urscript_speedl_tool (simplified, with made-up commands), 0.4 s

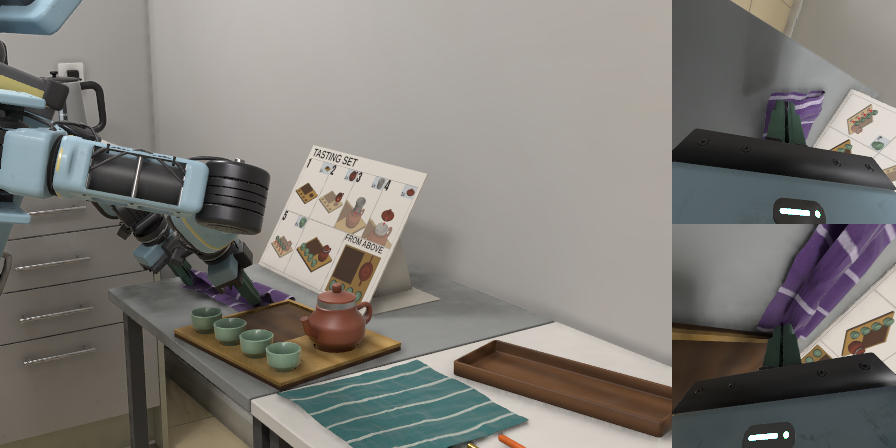R -156 551 1665, 44 81 38, -5 -40 91, 2. L -298 560 1813, 42 82 38, 60 -57 56, 2. Base. Camera 579, 0 24 97, 100 0 0

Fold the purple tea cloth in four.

right: speedl(in_tool([0.000, -0.001, 0.007, 0.27, 0.17, 0.26]), a=5)
right: rq_move(247)
left: speedl(in_tool([0.001, 0.001, -0.001, 0.00, 0.00, 0.00]), a=5)
left: rq_move(254)
set_base([0.000, 0.000, 0.000])
